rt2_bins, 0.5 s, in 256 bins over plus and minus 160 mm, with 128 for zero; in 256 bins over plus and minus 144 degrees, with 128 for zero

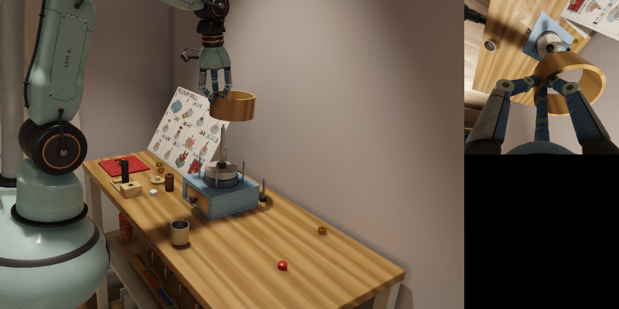R 431 34 361, 12 0 -99, 99 5 12, 1, tips 0 -13 146, 5 4 146, -5 4 146. Base. Camera -203 -941 641, 54 76 -36, 82 -57 5

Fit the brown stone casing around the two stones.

0 120 148 44 128 127 126 215 128 128 128 128 128 128 128 128 128 128 128 128
